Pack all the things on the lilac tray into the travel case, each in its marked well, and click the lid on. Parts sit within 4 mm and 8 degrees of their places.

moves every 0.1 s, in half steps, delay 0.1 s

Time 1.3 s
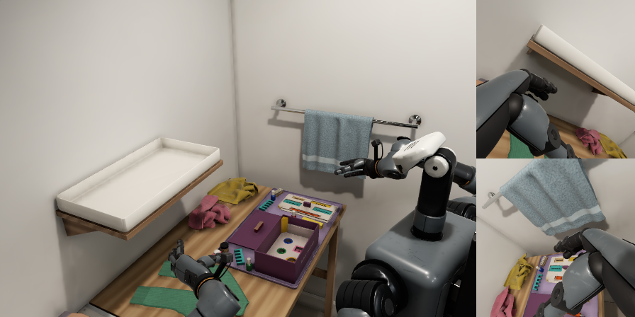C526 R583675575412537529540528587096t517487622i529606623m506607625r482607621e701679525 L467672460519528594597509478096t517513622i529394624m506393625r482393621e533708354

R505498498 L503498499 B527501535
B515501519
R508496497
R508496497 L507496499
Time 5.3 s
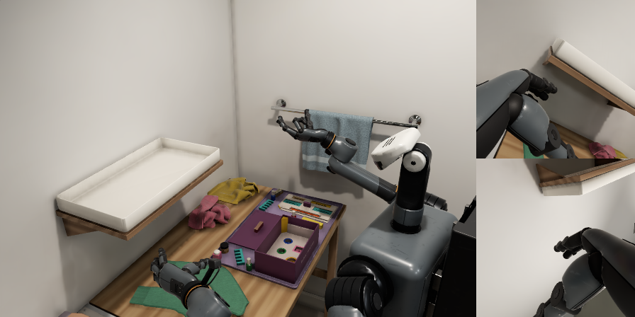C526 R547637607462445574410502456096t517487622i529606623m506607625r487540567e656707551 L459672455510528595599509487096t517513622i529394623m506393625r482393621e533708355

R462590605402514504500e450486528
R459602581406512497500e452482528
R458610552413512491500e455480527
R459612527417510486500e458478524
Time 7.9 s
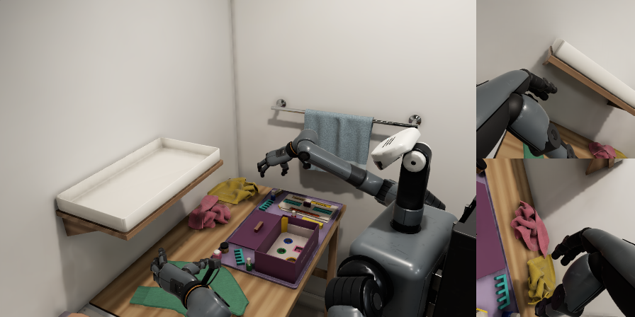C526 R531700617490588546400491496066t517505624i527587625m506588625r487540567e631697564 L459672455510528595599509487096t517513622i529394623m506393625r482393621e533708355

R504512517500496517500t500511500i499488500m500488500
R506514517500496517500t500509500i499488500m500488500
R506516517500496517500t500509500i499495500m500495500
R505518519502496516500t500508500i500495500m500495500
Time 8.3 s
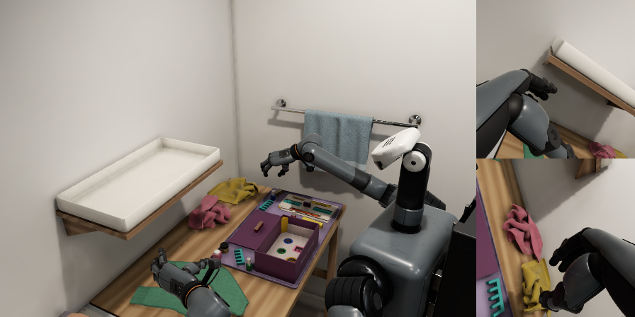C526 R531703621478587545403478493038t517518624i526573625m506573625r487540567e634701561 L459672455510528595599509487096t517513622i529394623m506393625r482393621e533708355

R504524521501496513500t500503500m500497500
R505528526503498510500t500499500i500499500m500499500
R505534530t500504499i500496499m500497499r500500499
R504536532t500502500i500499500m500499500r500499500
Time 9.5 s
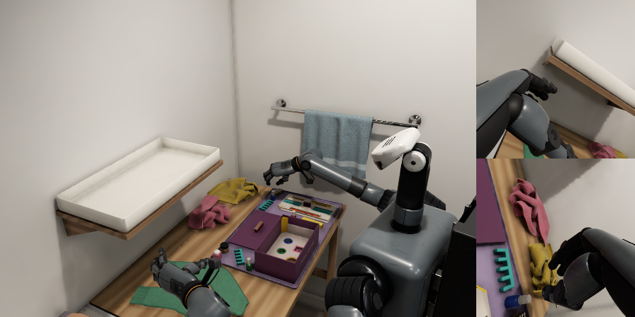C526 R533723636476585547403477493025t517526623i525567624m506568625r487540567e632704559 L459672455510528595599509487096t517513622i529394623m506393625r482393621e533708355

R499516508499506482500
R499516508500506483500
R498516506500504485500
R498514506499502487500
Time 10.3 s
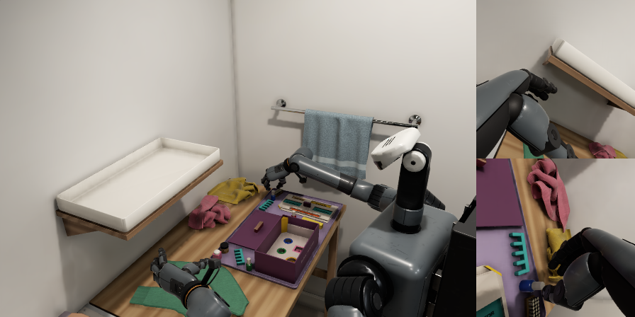C526 R534729639498588547400499499025t517526623i525567624m506568625r487540567e623700562 L459672455510528595599509487096t517513622i529394623m506393625r482393621e533708355

hold
hold
hold
R499518508
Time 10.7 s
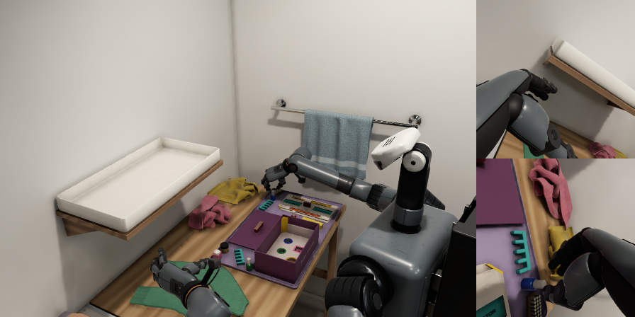C526 R534730640501589546400501500025t517526623i525567624m506568625r487540567e622700562 L459672455510528595599509487096t517513622i529394623m506393625r482393621e533708355

R498536516
R499542519
R500536517
R500520511501500498500
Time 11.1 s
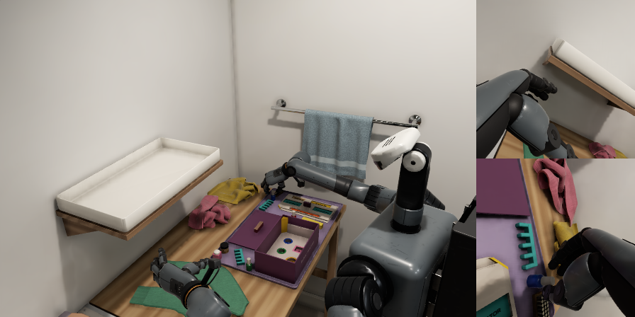C526 R534737643501589546400501500025t517526623i525567624m506568625r487540567e620701562 L459672455510528595599509487096t517513622i529394623m506393625r482393621e533708355

R499506502
hold
Rt500503500i500498500m500497500
Rt500505500i500496500m500495500
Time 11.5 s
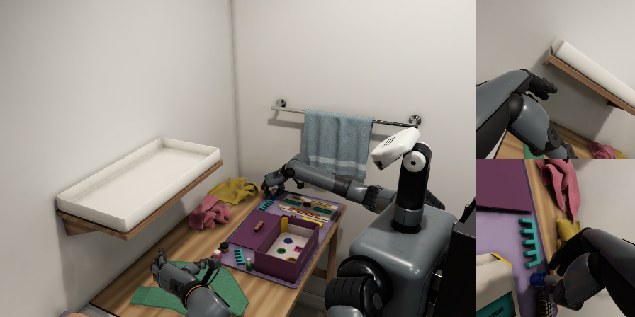C526 R534739644501589546400502500025t517526623i525567624m506568625r487540567e619701562 L459672455510528595599509487096t517513622i529394623m506393625r482393621e533708355

Rm500495500
Rt500504500i500496500m500494500
Rt500504500i500496500m500494500
Ri500496500m500494500
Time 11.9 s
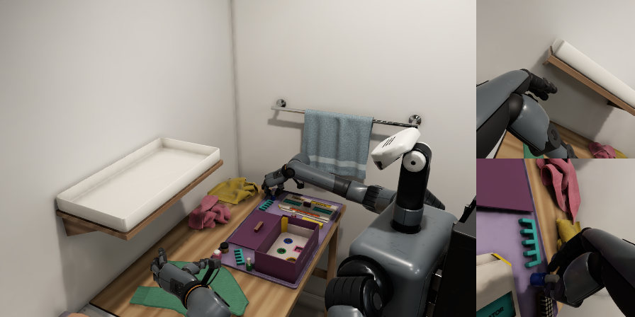C526 R534739644501589546400502500015t517531623i525563624m506561625r487540567e619701562 L459672455510528595599509487096t517513622i529394623m506393625r482393621e533708355

Rt500504500i500495500m500494500
Rt500504500i500495500m500494500
Rt500499500i500495500m500499499
Rt500502499i500499499m500498498
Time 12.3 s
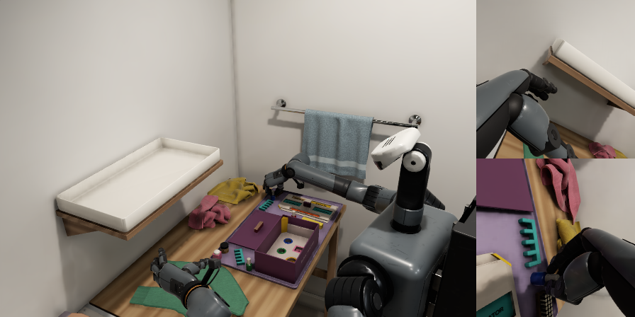C526 R534739644501589547400502500007t517533624i525558625m506556626r487540567e619701562 L459672455510528595599509487096t517513622i529394623m506393625r482393621e533708355

Rt500507498i500498499m500497498r500500498
Rt501509498i500499499r500500497
R500498500t501507498
R500484500r500500497
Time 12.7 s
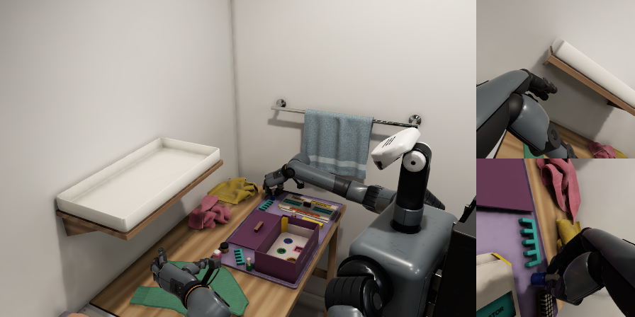C526 R534739644501589546400502500007t517534623i525558625m506556625r487540564e619701562 L459672455510528595599509487096t517513622i529394623m506393625r482393621e533708355

R500470500r500500497
R500466500t500505499i500497499
R500470500r500500497
R500482500r500501498
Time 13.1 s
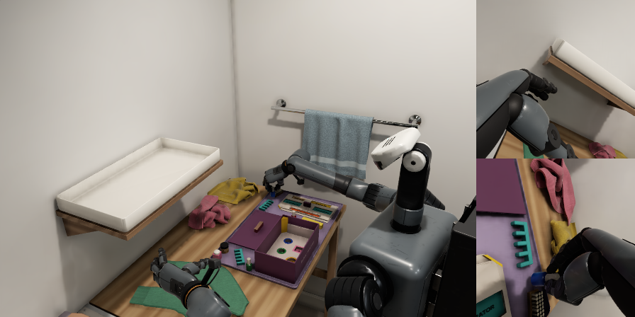C526 R534733644501589547400502500007t517534623i525559625m506556625r487540561e619699562 L459672455510528595599509487096t517513622i529394623m506393625r482393621e533708355

Rr500501498
Rt500506498
Rr500501499
R500496500500498500500
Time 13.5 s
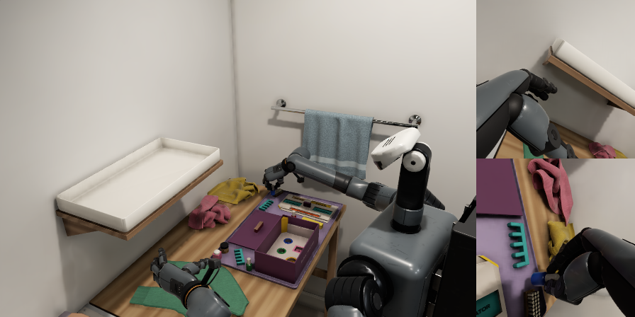C526 R534732644501589546400502500006t517534623i525559625m506556625r487541559e619698563 L459672455510528595599509487096t517513622i529394623m506393625r482393621e533708355

R501478496500496500500
R501456492501492498500
R504436474500486496500
R505424455500482494500
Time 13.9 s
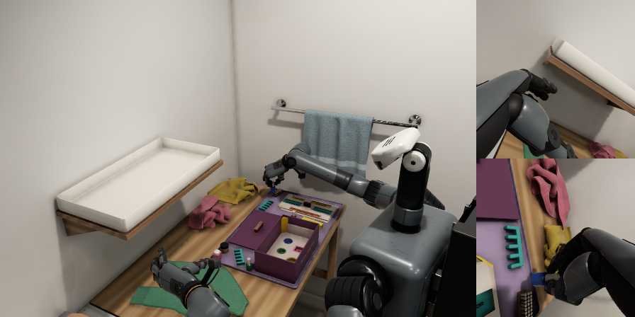C526 R534726642500588547400503495006t517534623i525559625m506556625r487542559e620697563 L459672455510528595599509487096t517513622i529394623m506393625r482393621e533708355

R507428434500478494500
R509442418500478494500
R510458409500478494500
R508466404500478494500
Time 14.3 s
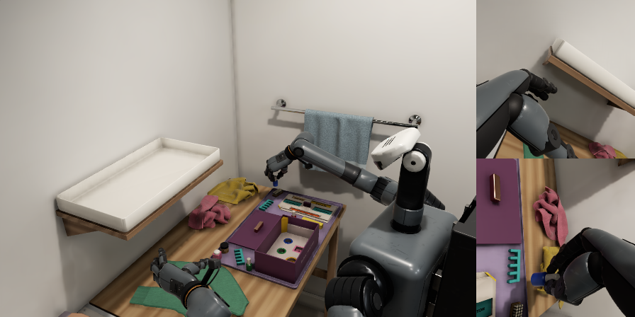C526 R535711627496588547402507479006t517534623i525559625m506556625r487542559e626694565 L459672455510528595599509486096t517513622i529394623m506393625r482393621e533708355

R510476400503478493500
R511486397501478492500
R511494397500478494500
R509502396500478494500
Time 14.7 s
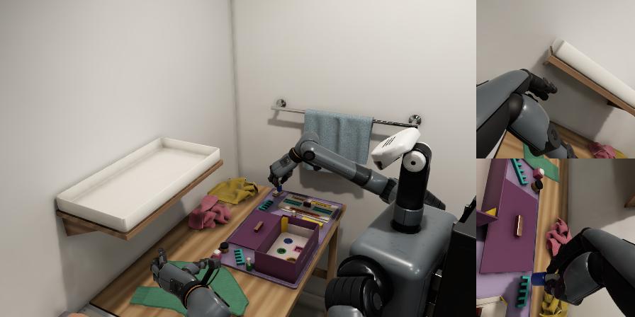C526 R536706606493587548408512464006t517534623i525559625m506556625r487542559e634695564 L459672455510528595599509486096t517513622i529394623m506393625r482393621e533708355

R510510399501478492500
R510516399503478493500
R509524398503478493500
R509534402503478493500
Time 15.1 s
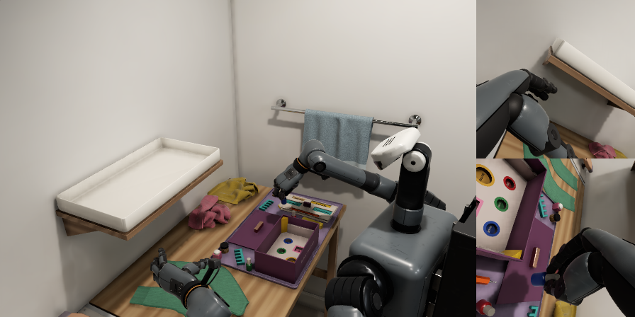C526 R538708583489587549416518449006t517534623i525559625m506556625r487542559e640697562 L459672455510528595599509486096t517513622i529394623m506393625r482393621e533708355

R510548411500480494500
R508560421502480494500
R505572439503480493500
R503576460502482494500
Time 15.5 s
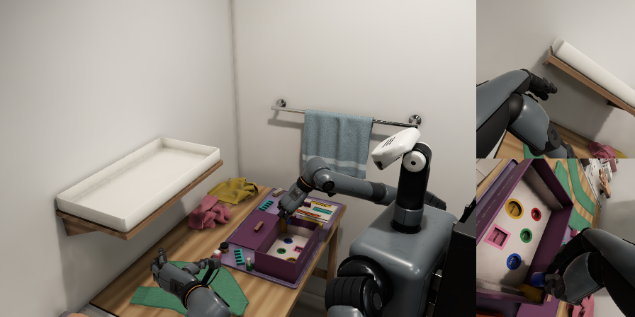C526 R540720565486586549426523437006t517534623i525559625m506556625r487542559e645701559 L459672455510528595599509487096t517513622i529394623m506393625r482393621e533708355

R502564479501488496500
R501546492501492498500
R501522498
hold
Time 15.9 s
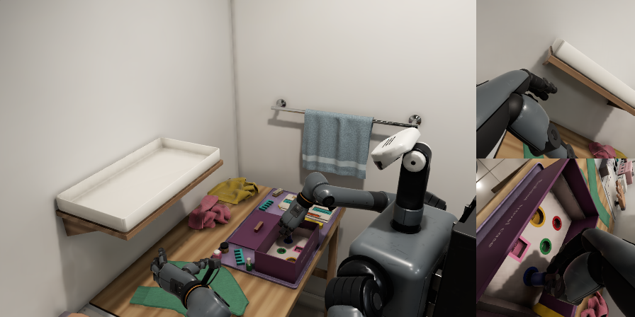C526 R540732561484586549432526431006t517534623i525559625m506556625r487542559e647705556 L459672455510528595599509487096t517513622i529394623m506393625r482393621e533708355

R500500500
hold
R499500502
R497504501499500502500
R497510501497500503500
R497514501
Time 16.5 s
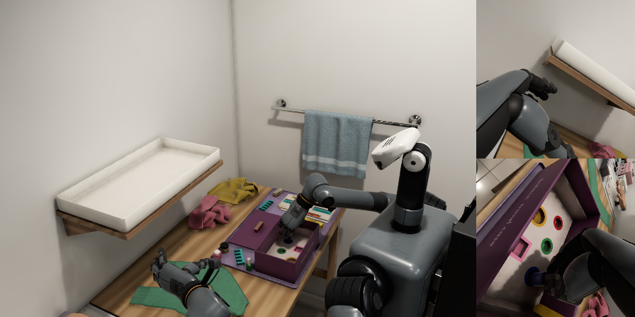C526 R540733561483586548432525431006t517534623i525559625m506556625r487542559e647705556 L459672455510528595599509487096t517513622i529394623m506393625r482393621e533708355

R499512502
R499506497
R498502495499500502500
R499500497493500506500
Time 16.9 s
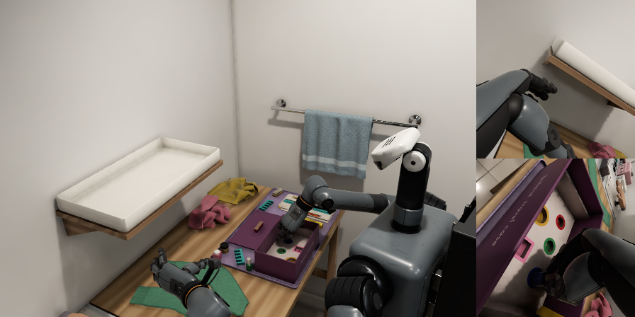C526 R540735561483586547432524431006t517534623i525559625m506556625r487542559e648706555 L459672455510528595599509487096t517513622i529394623m506393625r482393621e533708355

R502502505486500507500
R507502509481500510500
R506502511483500510500
R505506509486500507500t502506499i500497499r500500499
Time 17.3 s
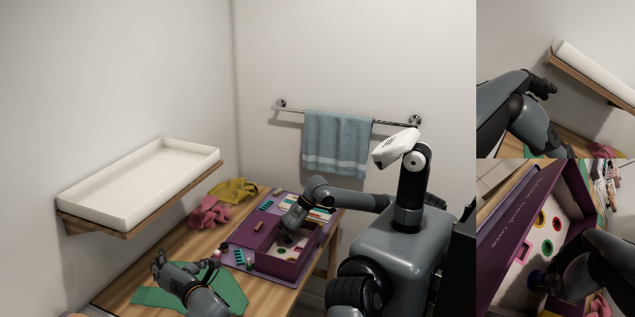C526 R540735561478589539431514429006t517534623i525559625m506556625r487542559e650707553 L459672455510528595599509487096t517513622i529394623m506393625r482393621e533708355

R502508505489500506500
R502508505491500505500
R503508503494500504500
hold
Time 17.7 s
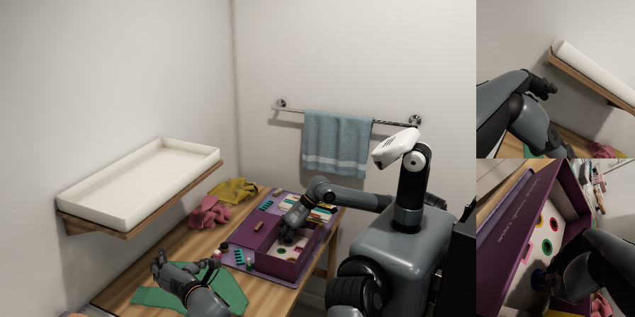C526 R541737562473591531430504429006t518534624i525559625m506556625r487542558e653708551 L459672455510528595599509487096t517513622i529394623m506393625r482393621e533708355

hold
hold
R500500500498500499500t500503499i500498499m500499499
Rt500501500i500501500m500499500
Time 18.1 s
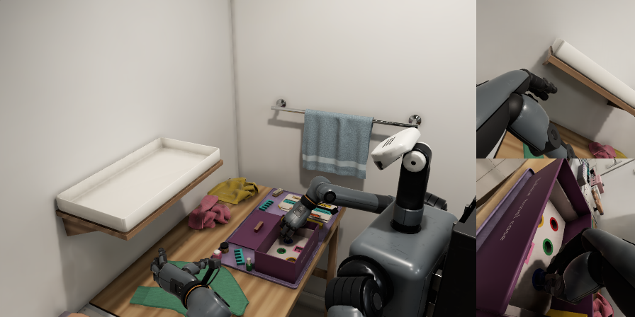C526 R541738562472591530430502429006t518534624i525559625m506555625r487542558e653709551 L459672455510528595599509487096t517513622i529394623m506393625r482393621e533708355

Rt500499500m500501500
Rt500498500i500502500m500502500
Rt500497500i500502500m500503500
Rt500497500i500503500m500503500
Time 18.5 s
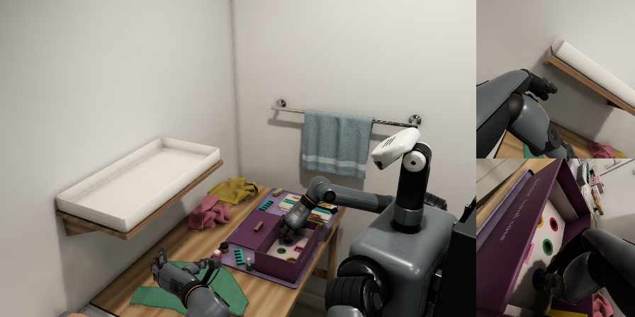C526 R541738563472591530430502429009t518533624i525560625m506557625r487542558e653709551 L459672455510528595599509487096t517513622i529394623m506393625r482393621e533708355

Rt500494500i501506500m500509500r500499503
Rt500496500i500505500r500499505
Rt499498500r500499505
Ri500501500r500499506
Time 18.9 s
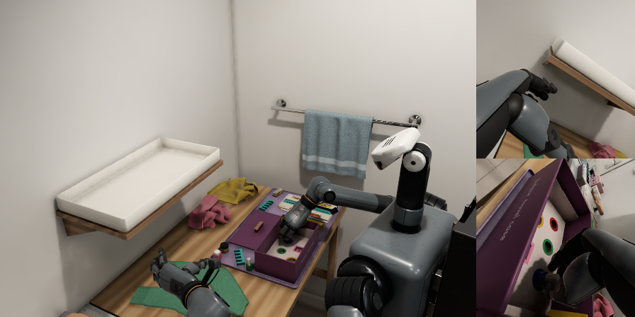C526 R541738562472591530430502429020t518528624i525565624m506564625r487541560e653709551 L459672455510528595599509487096t517513622i529394623m506393625r482393621e533708355

R498488499500498500500t499499500i500501500m500502500
R497466497500494500500i500501500
R486448488500486500500
R467436470499478502500t500499500r500500501
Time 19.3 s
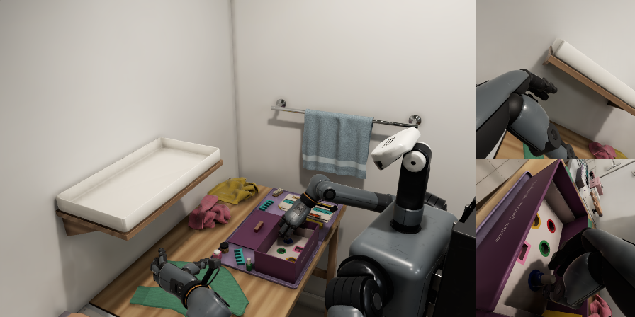C526 R540734562472591529431502427023t517527624i525567625m506567625r487540566e652708552 L459672455510528595599509487096t517513622i529394623m506393625r482393621e533708355

R449438454500474504500
R439452443499474502500
R430466438500474500500
R427476434500474500500
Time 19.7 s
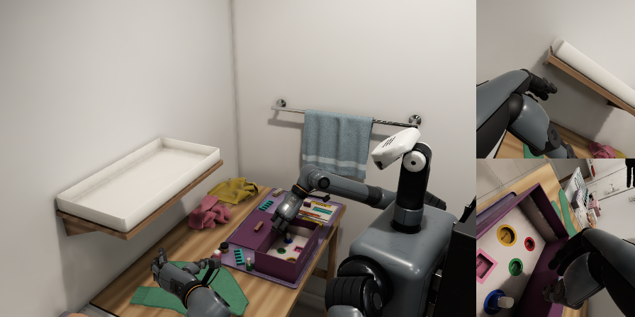C526 R530722553465591523445501416024t517526624i525567625m506568625r487540567e640705558 L459672455510528595599509487096t517513622i529394623m506393625r482393621e533708355

R427484434498474495500
R429492439495476485500
R435500446493480480500
R443506454491482475500
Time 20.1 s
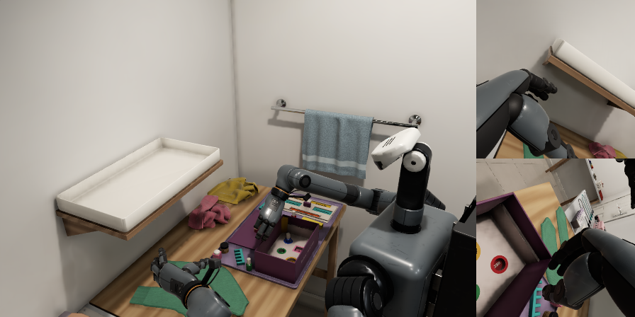C526 R514718539467593515463502407025t517526624i525567625m506568625r487540567e617703560 L459672455510528595599509487096t517513622i529394623m506393625r482393621e533708355

R456520465491486475500
R470538479491490479500
R482548491494494487500
R492546499498498495500
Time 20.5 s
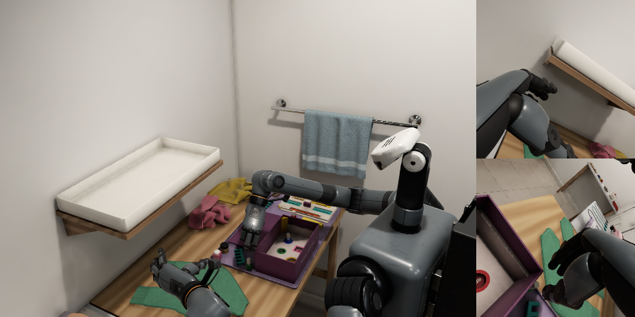C526 R504723531483598505474501404025t517526624i525567625m506568625r487540567e599699557 L459672454510528595599509487096t517513622i529394623m506393625r482393621e534708355

R497534501
hold
hold
hold
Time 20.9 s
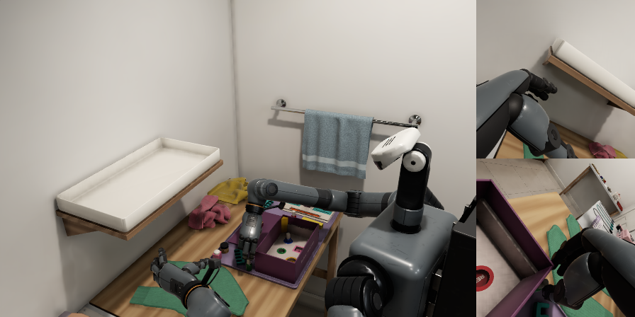C526 R503730531486599504475500403025t517526624i525567625m506568625r487540567e598701556 L459672455510528595599509487096t517513622i529394623m506393625r482393621e533708355

R502500501
R502502501
R497518501
R494534500
R494538500
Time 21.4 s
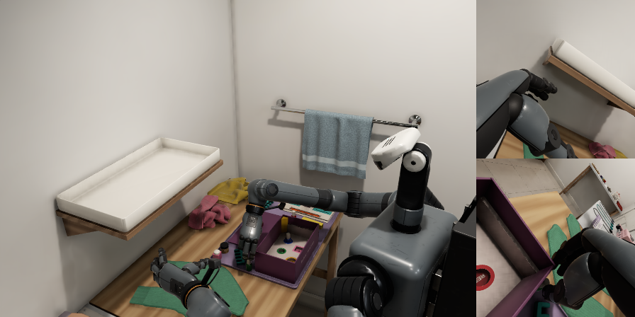C526 R503732531486599504474500403025t517526624i525567625m506568625r487540567e598701556 L459672455510528595599509487096t517513622i529394623m506393625r482393621e533708355

R496532500501500503500
R498518499
R500506500
hold
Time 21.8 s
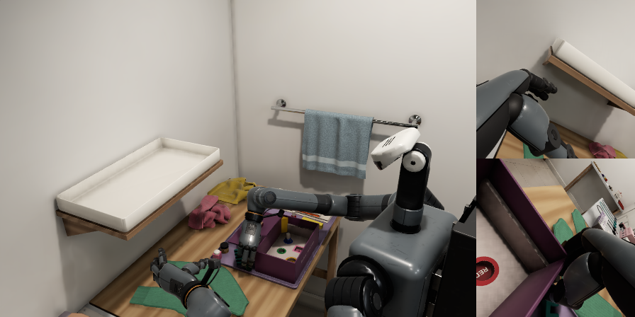C526 R502739531485599504475500403025t517526624i525567625m506568625r487540567e599704554 L459672455510528595599509487096t517513622i529394623m506393625r482393621e533708355

Rt500503500i500498500m500497500
Rt500506500i500495500m500494500
hold
Rt500505500i500495500m500494500
Rt500505500i500495500m500494500
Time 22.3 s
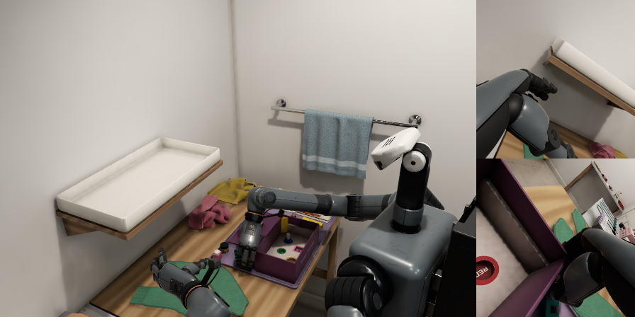C526 R502739531485599504475500403016t517531624i525563625m506563625r487540567e598704554 L459672455510528595599509487096t517513622i529394623m506393625r482393621e533708355

Rt500505500i500495500m500494500
Rt500505500i500495500m500494500
Rt500500499i500499500m500494500
Rt501504498i500498499m500498498
